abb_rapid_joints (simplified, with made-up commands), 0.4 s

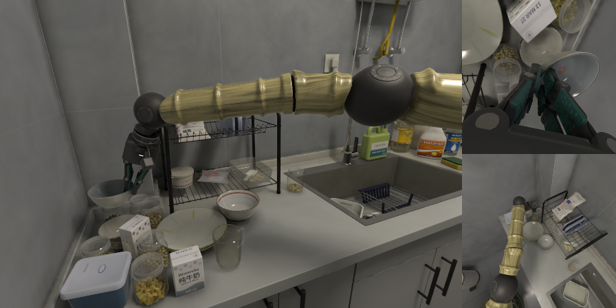R joints 99 -5 55 24 121 58 -110, 1135 45 199, 44 11 -89, 61 69 39, 8. Torso joints 704. Camera 572 384 469, 52 -79 -31, -84 -54 -4
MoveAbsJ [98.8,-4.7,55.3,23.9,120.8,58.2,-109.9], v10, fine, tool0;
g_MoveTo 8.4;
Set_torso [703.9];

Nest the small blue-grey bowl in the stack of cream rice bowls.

MoveAbsJ [96.6,-3.9,57.1,23.4,121.2,55.8,-114.3], v80, fine, tool0;
g_MoveTo 0.0;
